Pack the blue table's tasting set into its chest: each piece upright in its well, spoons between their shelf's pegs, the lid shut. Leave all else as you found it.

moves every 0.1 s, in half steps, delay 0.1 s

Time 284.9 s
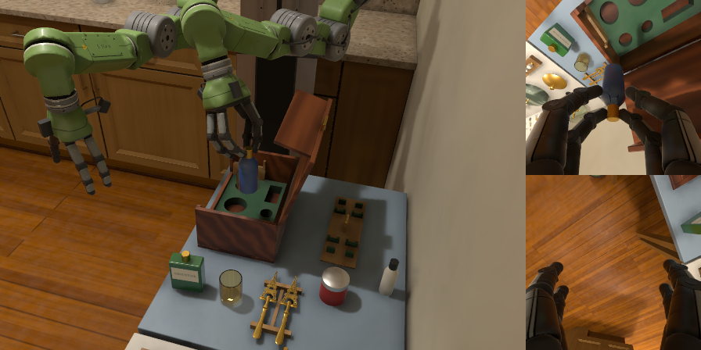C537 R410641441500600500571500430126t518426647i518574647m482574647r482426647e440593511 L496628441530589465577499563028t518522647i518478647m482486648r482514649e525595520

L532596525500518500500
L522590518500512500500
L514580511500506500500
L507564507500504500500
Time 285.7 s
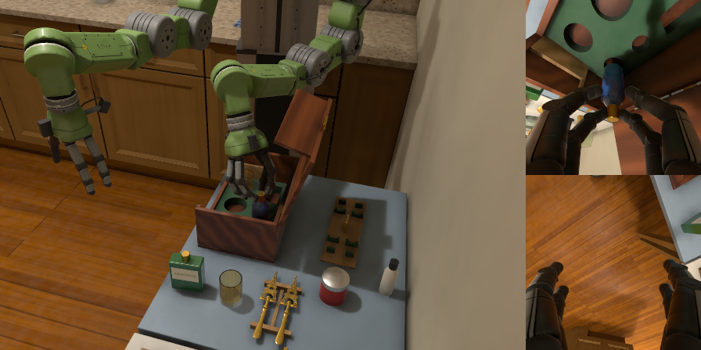C537 R410641441500600500571500430126t518426647i518574647m482574647r482426647e440593511 L503660447524589460587499550028t518522647i518478647m482486648r482514649e536618531

L503502503
hold
hold
hold
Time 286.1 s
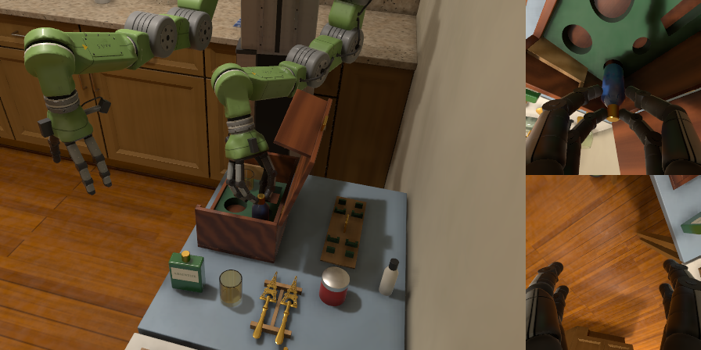C537 R410641441500600500571500430126t518426647i518574647m482574647r482426647e440593511 L503661447524589460587499550028t518522647i518478647m482486648r482514649e536619531

L500498503499500501500
L500502503
L503504503
L503506503
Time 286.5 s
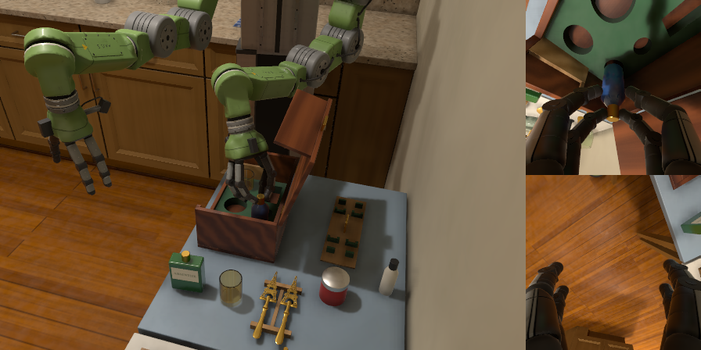C537 R410641441500600500571500430126t518426647i518574647m482574647r482426647e440593511 L503662447523588460587500550028t518522647i518478647m482486648r482514649e536619532

L501506501
L501506501
L503506503
L503508503
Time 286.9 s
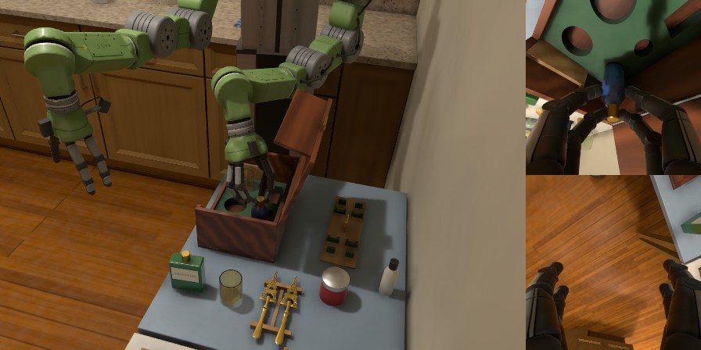C537 R410641441500600500571500430126t518426647i518574647m482574647r482426647e440593511 L503663446523588460587500550028t518522647i518478647m482486648r482514649e536620532

L502508504
L502510504
L502510504
L503508503
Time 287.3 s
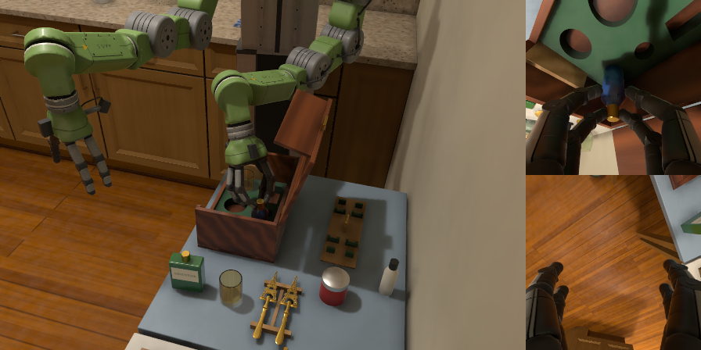C537 R410641441500600500571500430126t518426647i518574647m482574647r482426647e440593511 L503666447523589460587500550028t518522647i518478647m482486648r482514649e537621532

L500508503
L500508503
L501508501
L503508503
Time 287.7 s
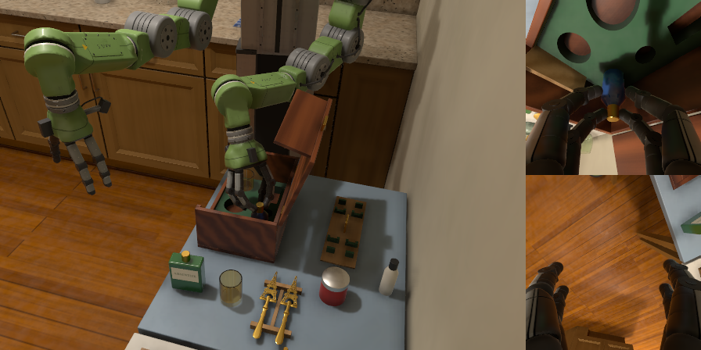C537 R410641441500600500571500430126t518426647i518574647m482574647r482426647e440593511 L503668447523588460587500550028t518522647i518478647m482486648r482514649e537621532

L503508503
hold
hold
hold
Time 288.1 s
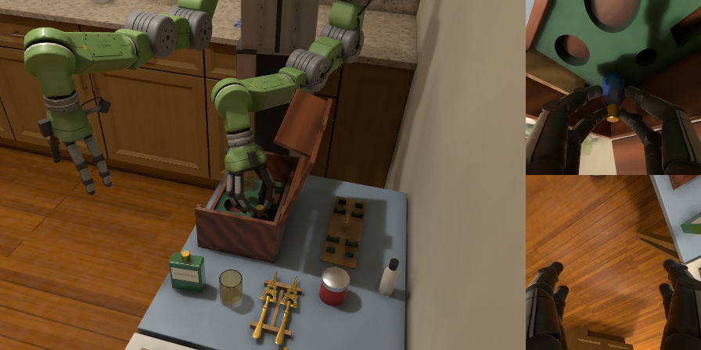C537 R410641441500600500571500430126t518426647i518574647m482574647r482426647e440593511 L503670447523588460587500550028t518522647i518478647m482485648r482515649e537622532

Lm500502498r500497498
Lm500501500r500499500
Lm500499500r500501500
L501496501t500502500i500498500r500501500
L501484501t500503500i500497500m500499500r500501500
L500470500t500504500i500496500m500498500r500502500
L494452492t500506500i500494500m500494499r500506499
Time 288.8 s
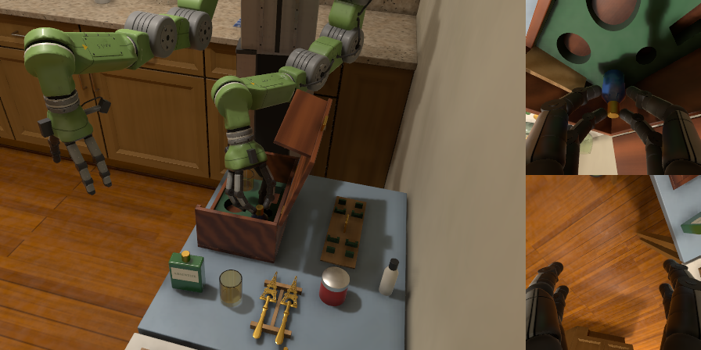C537 R410641441500600500571500430126t518426647i518574647m482574647r482426647e440593511 L503668447523588459587500550032t518525647i518476647m482484649r482517649e537622532

L485436483499498501500t500504500i500496500m500490498r500510498
L474424470499496501500t500501500i500499500
L464420457499494501500t500497500i500502500r500505499
L455420446497494503500m500498500
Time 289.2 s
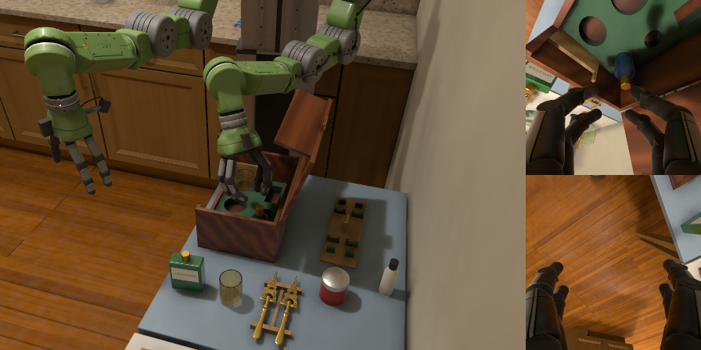C537 R410641441500600500571500430126t518426647i518574647m482574647r482426647e440593511 L498654441523588459586501552040t518529647i518472647m482475647r482525647e533614527

L452426440499494504500
L459432436499494504500
L474436431497496506500
Re498496496 L501444432500500508500e489442442
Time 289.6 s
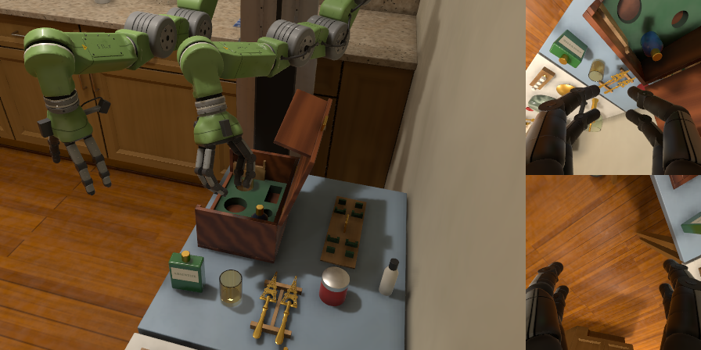C537 R409641441500600500571500430126t518426647i518574647m482574647r482426647e440593511 L488639427524589460583503556035t518526647i518474647m482474647r482526647e522597514

L528452433502502510500
L558460433503506511500
L580466436506508511500
L593476442506510511500
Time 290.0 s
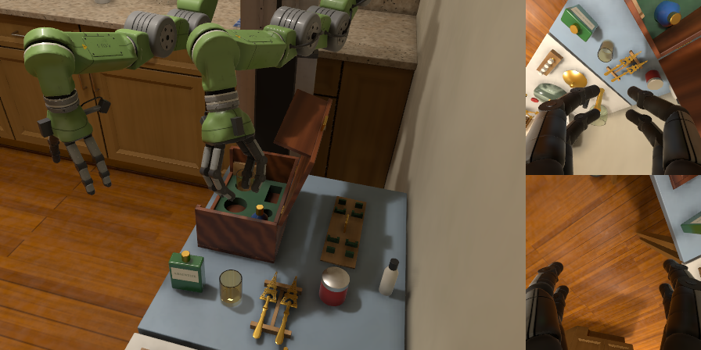C537 R410641441500600500571500430126t518426647i518574647m482574647r482426647e440593511 L496629412517591462584507554035t518526647i518474647m482474647r482526647e524585503

L598482449506510511500
L602488456507510510500
L605490459509510508500
L607496463509510508500
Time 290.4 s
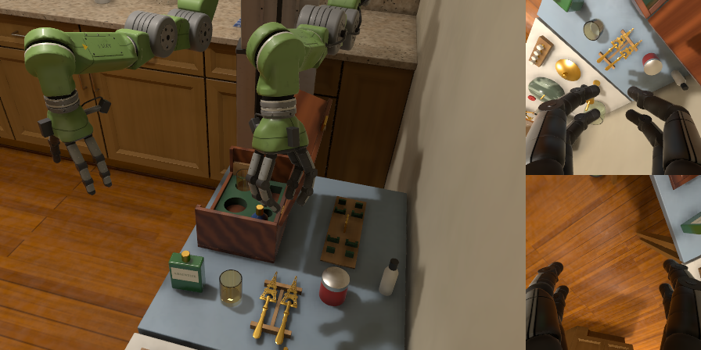C537 R410641441500600500571500430126t518426647i518574647m482574647r482426647e440593511 L517626401508594467587510548035t518526647i518474647m482474647r482526647e537581495

L607500469509510508500
L610508474507508507500
L611516482507506504500
L607528494507506501500
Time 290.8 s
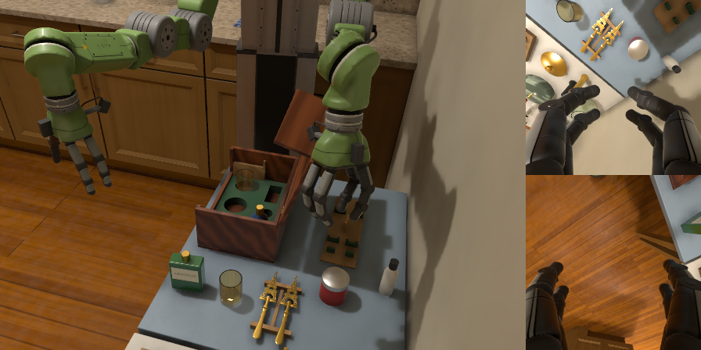C537 R410641441500600500571500430126t518426647i518574647m482574647r482426647e440593511 L540628394501596472589512543035t518526647i518474647m482474647r482526647e551577488

L601538507506504500500
L587554525504498496500
L573566539503494494500
L559576551501492490500
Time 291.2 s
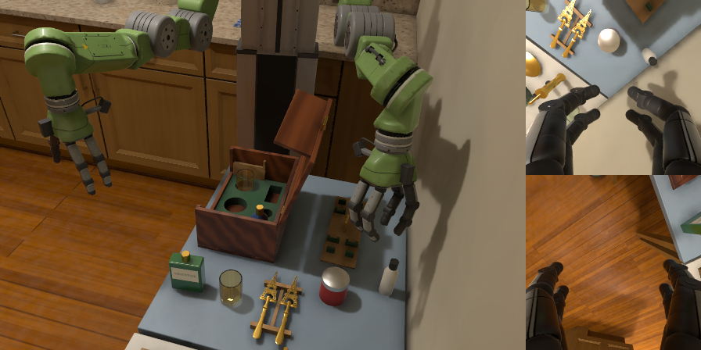C537 R410641441500600500571500430126t518426647i518574647m482574647r482426647e440593511 L560638396501597477590509543035t518526647i518474647m482474647r482526647e562581488

L548578554500492489500
L537574551501492490500
L532568544501494493500
L524558533500496494500
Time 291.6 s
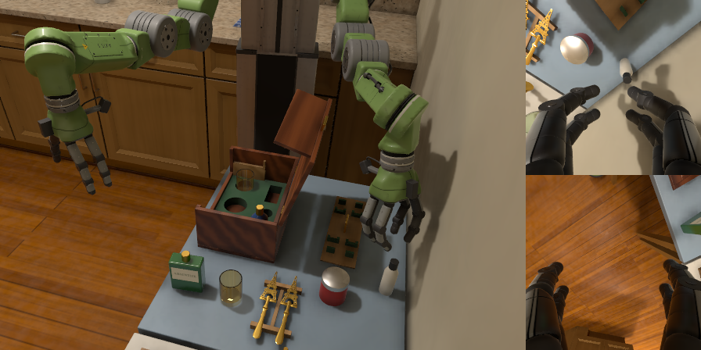C537 R410641441500600500571500430126t518426647i518574647m482574647r482426647e439593511 L570654407509597477588503548035t518526647i518474647m482474647r482526647e565600498

L518548525500496494500
L512532514
L506518508
L502508504
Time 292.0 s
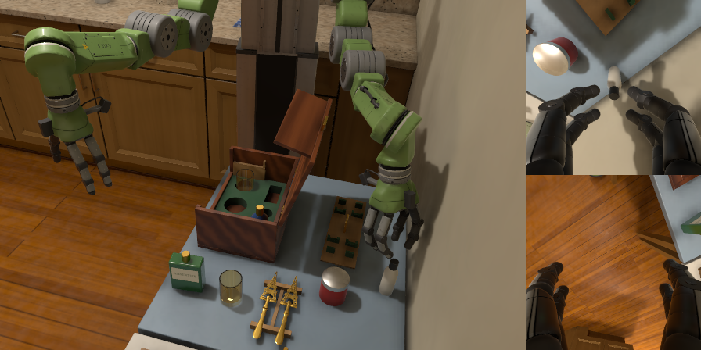C537 R410641441500600500571500430126t518426647i518574647m482574647r482426647e440593511 L573663411512597477587501550035t518526647i518474647m482474647r482526647e566608503

L500504503
hold
hold
hold
L502512504t500499499i500502499m500502499r500497499
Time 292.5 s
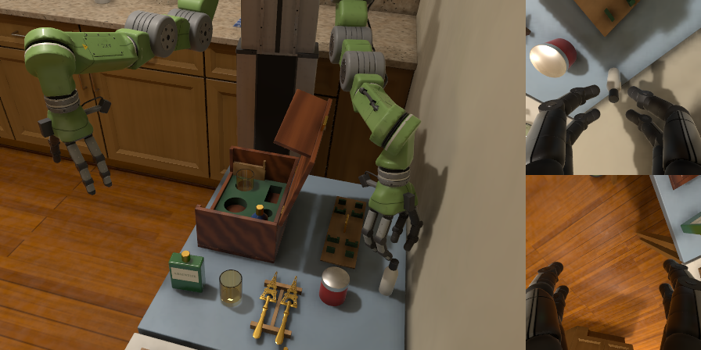C537 R410641441500600500571500430126t518426647i518574647m482574647r482426647e440593511 L573664411512597477587500550035t518526647i518474647m482474647r482526647e566609503

L502526504501498499500t500493498i500510497m500511497r500489497
L502536504t500498500i500503500m500503500r500497500
L500534503t500496499i500507498m500507498r500493498
L502530504t500489497i500516495m500516495r500484495
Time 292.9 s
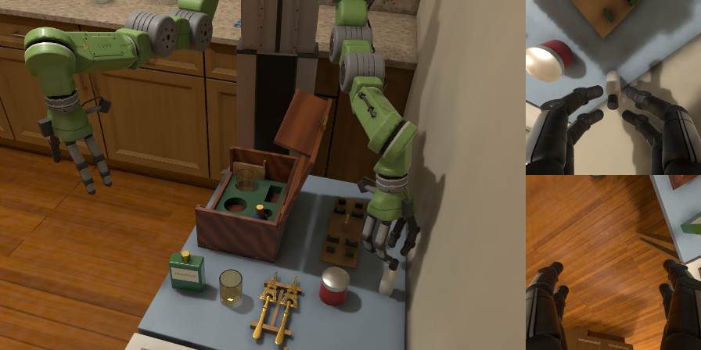C537 R410641441500600500571500430126t518426647i518574647m482574647r482426647e440593511 L573669411513597478586499550025t518521645i518480645m482480645r482519645e566610503

L500518503t500501501i500498501m500498501r500502501
L500508503r500507502
Lm500491503r500509503
Lm500495501r500505501
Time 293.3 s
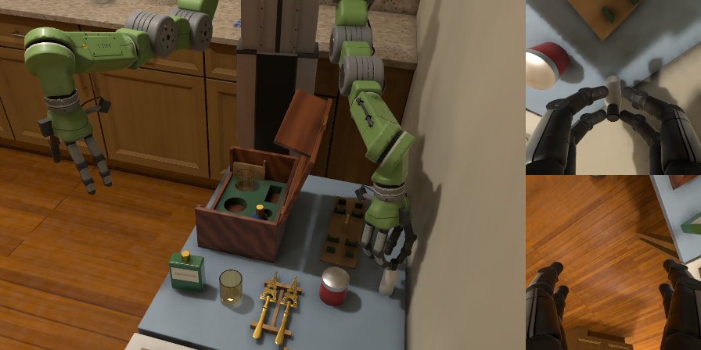C537 R410641441500600500571500430126t518426647i518574647m482574647r482426647e440593511 L573674411513597478586499550021t518520646i518483645m482481646r482518646e565612503

Lm500499500
Lm500510500r500491500
Lm500509500r500491500
Lm500509500r500491500
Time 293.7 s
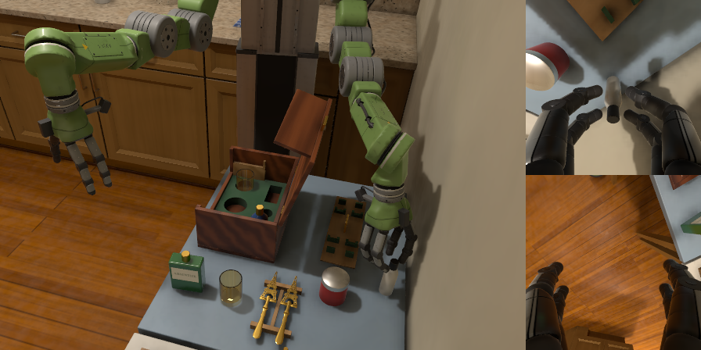C537 R410641441500600500571500430126t518426647i518574647m482574647r482426647e440593511 L573674411513597478586499550029t518523647i518478647m482478647r482522647e565612503

Lm500506500r500494500
Lm500507499r500492499
Lm500511498r500489498
Lm500513496r500488497
Lm500515495r500486495
Lm500515494r500484494
Lm500515494
hold
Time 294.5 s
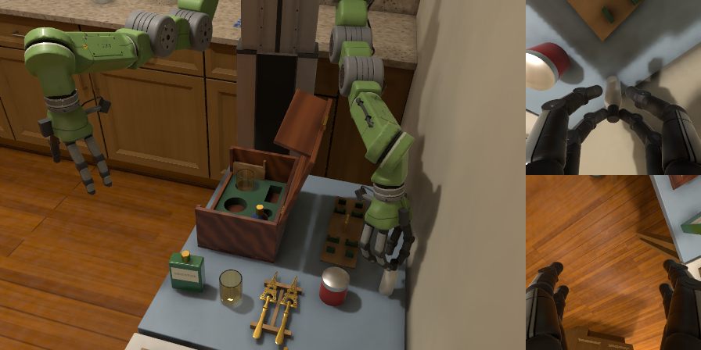C537 R410641441500600500571500430126t518426647i518574647m482574647r482426647e440593511 L573674411513597478586499550029t518523647i518478647m482486648r482514648e565612503

hold
L502486504
L500470503500502500500
L499448499499504501500
L494434497499506504500
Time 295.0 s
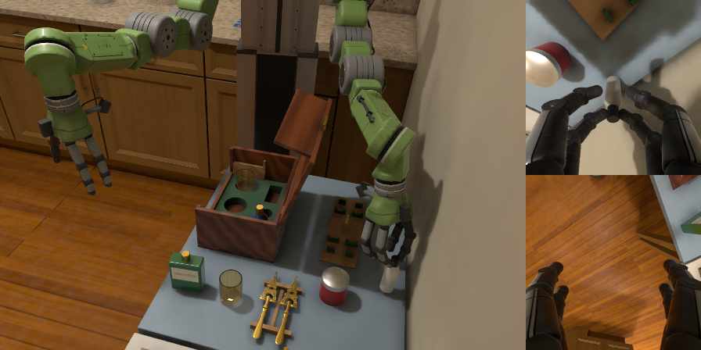C537 R410641441500600500571500430126t518426647i518574647m482574647r482426647e440593511 L573670411513597478587500550029t518523647i518478647m482486648r482514648e565611503

L489420495497510506500
L481414491499514507500
L473408485497520511500
L465404478496526513500
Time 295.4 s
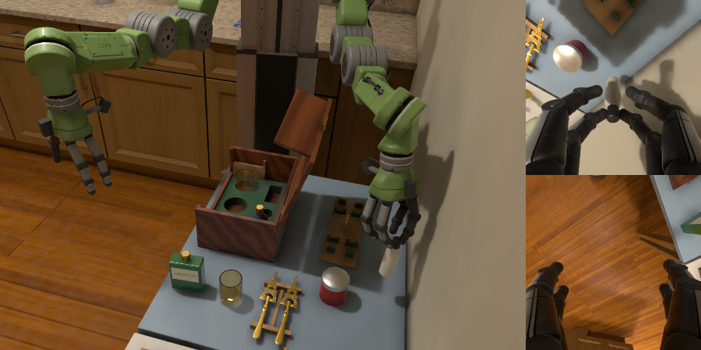C537 R410641441500600500571500430126t518426647i518574647m482574647r482426647e440593511 L569653409506597475591505542029t518523647i518478647m482486648r482514648e566604502

L460410476498528514500
L453416477499528516500
L439424486499526516500e492448470
L423432494500520511500e481460474
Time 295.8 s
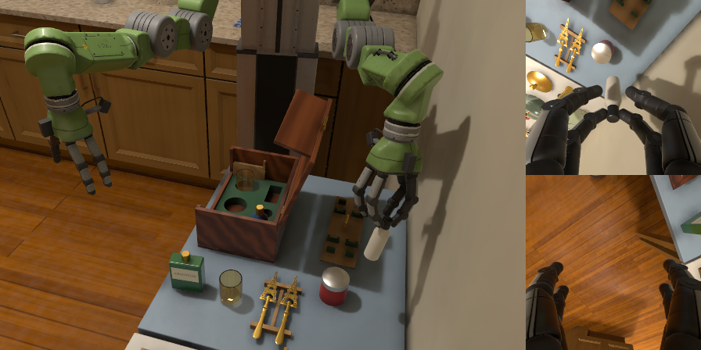C537 R410641441500600500571500430126t518426647i518574647m482574647r482426647e440593511 L559634403491596474596515522029t518523647i518478647m482486648r482514648e566591497

L412442502503512508500e467460480
L404450511503506506500e460466487
L401462520504502501500e452476493
L400470524504498498500e446478496
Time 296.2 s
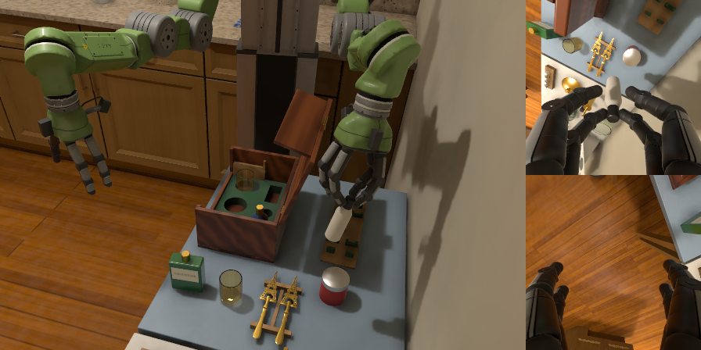C537 R410641441500600500571500430126t518426647i518574647m482574647r482426647e440592511 L539623404484596477597520514029t518523647i518478647m482486648r482514648e559583493

L400474527504494498500e442476497
L400480529506490497500e439482497
L400482532507488496500e436478497
L399486534507488496500
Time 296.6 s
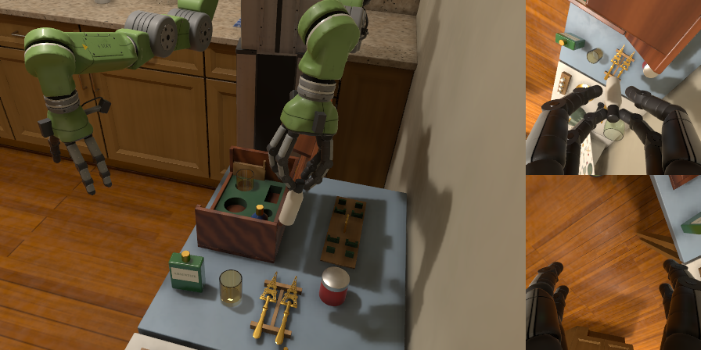C537 R410641441500600500571500430126t518426647i518574647m482574647r482426647e440593511 L517618409487597480596517521029t518523647i518478647m482486648r482514648e547580493

L401490538506486494500e435474505
L404494546506484494500
L411498553504482496500
L421506560504480493500e447496521
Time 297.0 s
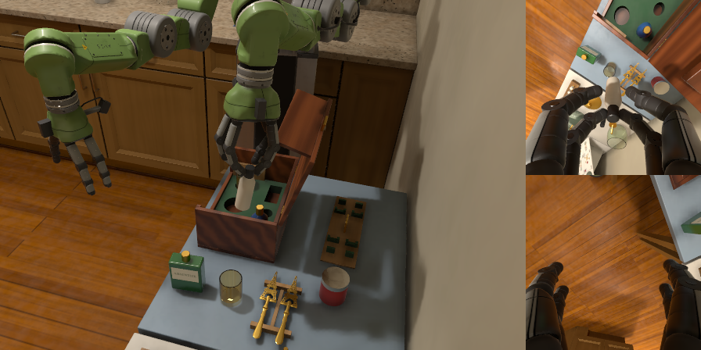C537 R409641441500600500571500430126t518426647i518574647m482574647r482426647e440593511 L495616416494599484594511532029t518523647i518478647m482486648r482514648e533574494

Re498498496 L441518568504480493500e455524527
L464526570501480493500
L494538577500478494500
L518544580498478493500
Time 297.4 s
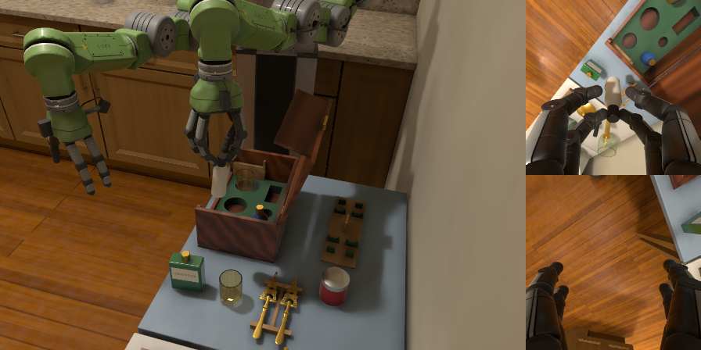C537 R409641441500600500571500430126t518426647i518574647m482574647r482426647e440592511 L483621430502599485588505547029t518523647i518478647m482486648r482514648e523578501

L542554578497480492500
L557556573496482493500
L561560572498482493500
L561564566498482493500
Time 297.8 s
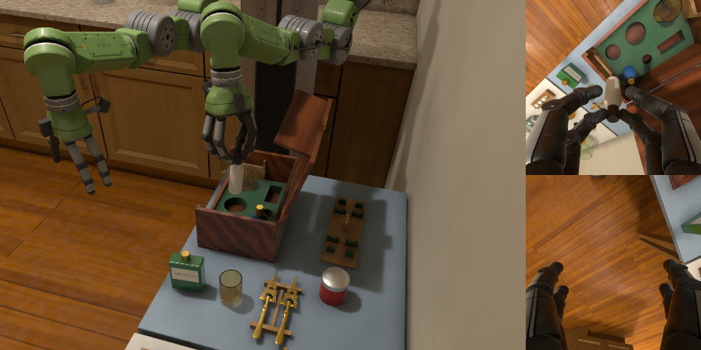C537 R410641441500600500571500430126t518426647i518574647m482574647r482426647e440592511 L492633447509598482581504559029t518523647i518478647m482486648r482514648e528594516

L558570561497484492500
L552574555498486493500
L542574546500490494500
L532570533500492494500
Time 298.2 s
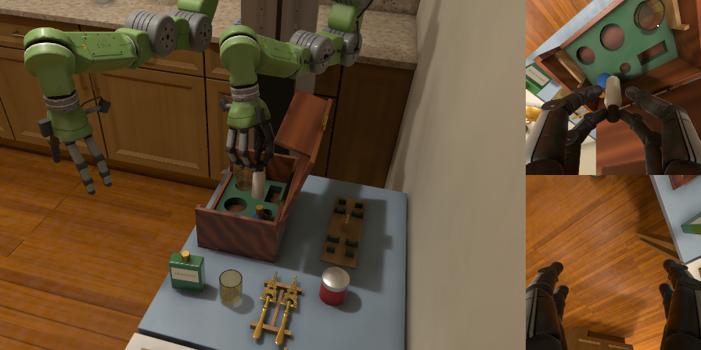C537 R410641441500600500571500430126t518426647i518574647m482574647r482426647e440592511 L502648459515597481574502568029t518523647i518478647m482486648r482514648e537608529

L522560521501494496500
L515548514
L509532508500498497500
L504518504
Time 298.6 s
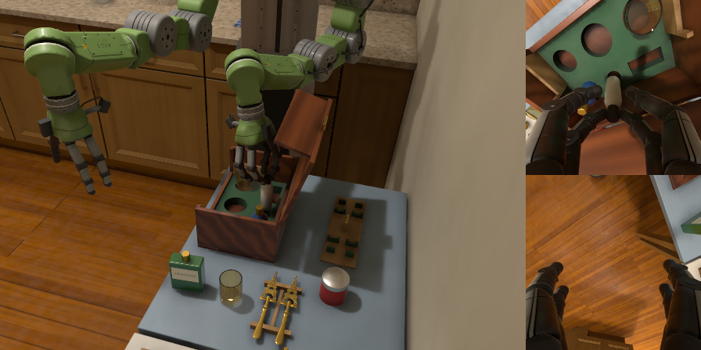C537 R410641441500600500571500430126t518426647i518574647m482574647r482426647e440592511 L506660463518597482571500570029t518523647i518478647m482486648r482514648e541616535

L503510503500500500500
hold
hold
L501498501
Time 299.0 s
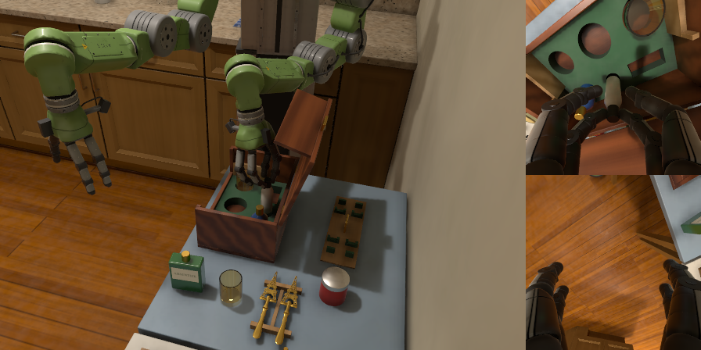C537 R410641441500600500571500430126t518426647i518574647m482574647r482426647e440592511 L506662463518597482571500571029t518523647i518478647m482486648r482514648e541617535

hold
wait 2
L503500503
L504500501
L504502501
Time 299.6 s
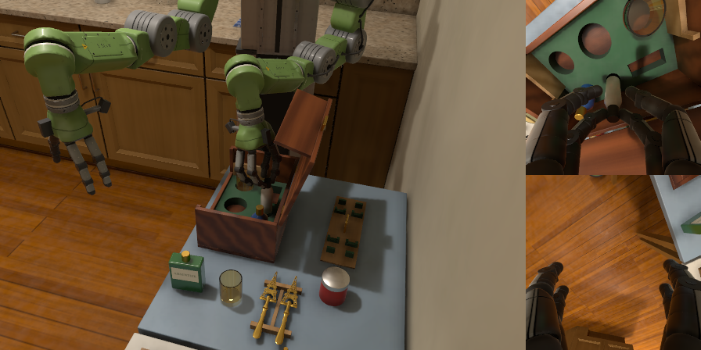C537 R410641441500600500571500430126t518426647i518574647m482574647r482426647e440592511 L506663463518597482571500571029t518523647i518478647m482486648r482514648e541618535

L501504501
L501506501
L501506501
L503508503
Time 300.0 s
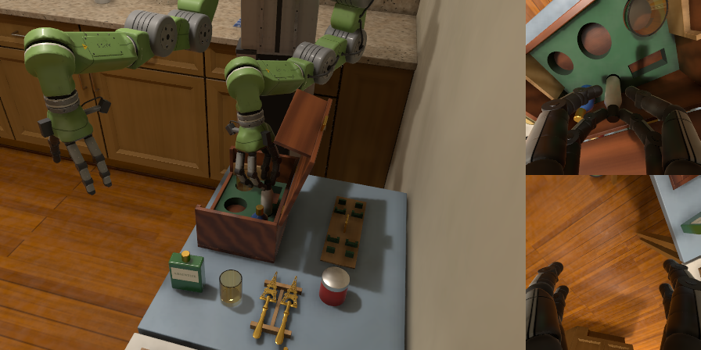C537 R410641441500600500571500430126t518426647i518574647m482574647r482426647e440592511 L506664463518597482571500571029t518523647i518478647m482486648r482514648e541618535

L503508503
L503508503
L503510503
L501510501
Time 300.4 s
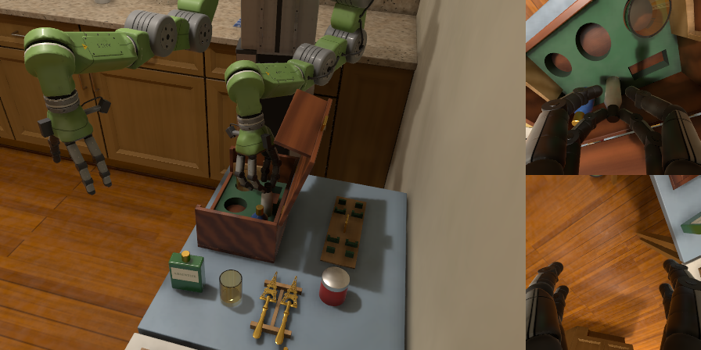C537 R410641441500600500571500430126t518426647i518574647m482574647r482426647e440592511 L507666463518597482571500571029t518523647i518478647m482486648r482514648e541619535

L501510501
L501510501
L503510503
L503508503
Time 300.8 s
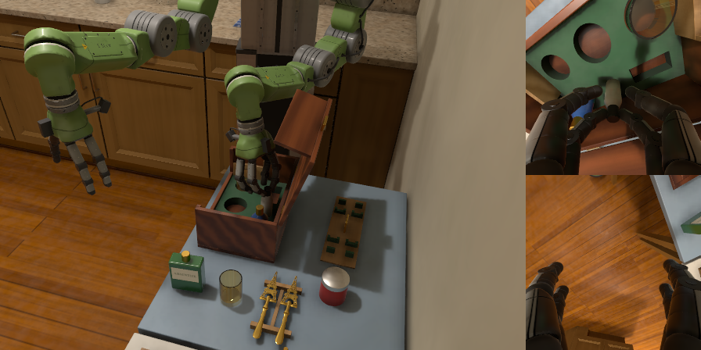C537 R410641441500600500571500430126t518426647i518574647m482574647r482426647e440592511 L506669463518597482571500571029t518523647i518478647m482486648r482514648e541620535

L503508503
L501508501
L501506501
hold
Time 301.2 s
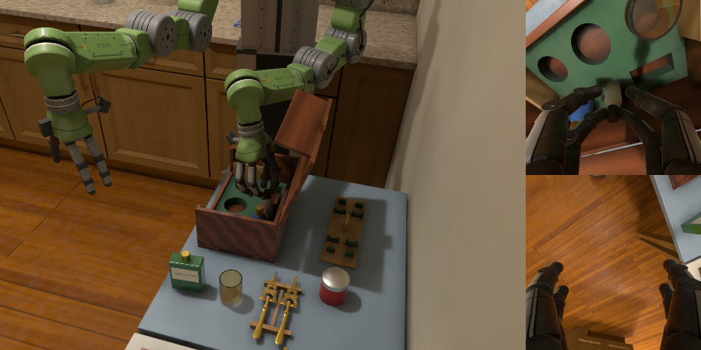C537 R410641441500600500571500430126t518426647i518574647m482574647r482426647e440592511 L507671463518597482571500571029t518523647i518478647m482486648r482514648e541621536

L502500504
hold
hold
hold
hold
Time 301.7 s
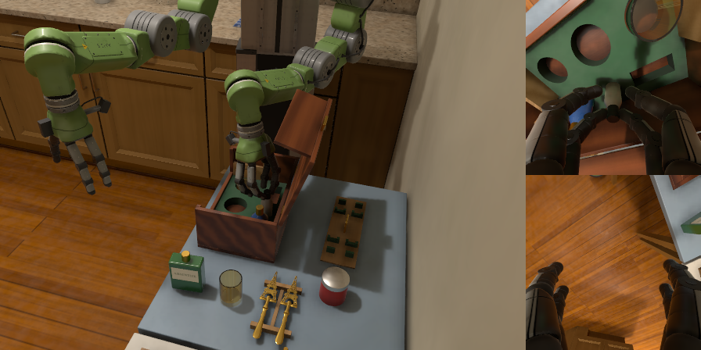C537 R410641441500600500571500430126t518426647i518574647m482574647r482426647e440592511 L506671463518597482571500571029t518523647i518478647m482486648r482514648e541622536

L504500501
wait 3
Lm500502499r500498499
L501498501m500501500r500499500
Lt500501500i500499500m500499500r500501500
L503496503t500502500i500498500m500499500r500501500
L501484501t500503500i500497500m500498500r500502500
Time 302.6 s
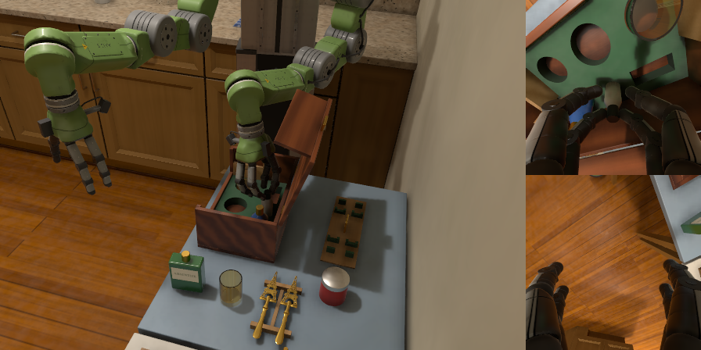C537 R410641441500600500571500430126t518426647i518574647m482574647r482426647e440592511 L507671463518597482571500571029t518523647i518478647m482484649r482516649e541622536

L500470500500502500500t500504500i500496500m500498499r500503499
L497448497499506499500t500508500i500491500m500490499r500511499
L493430496497508500500t500513500i500487500m500482498r500518498
L486412492494514500500t500516500i500483500m500478499r500521499
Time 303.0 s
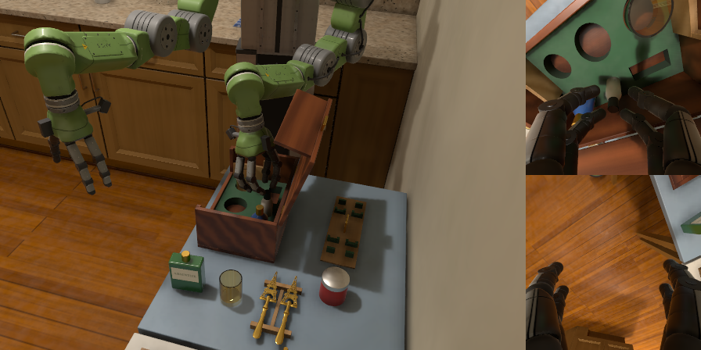C537 R410641441500600500571500430126t518426647i518574647m482574647r482426647e440592511 L506665463519596481572500569038t518528647i518473647m482481648r482519648e541619535

L481402488493522499500t500516500i500484500m500480499r500519499
L476398485492528500500t500509500i500490500
L471398481492530500500t500502500i500497500
L467398480490532502500t500498500m500498500
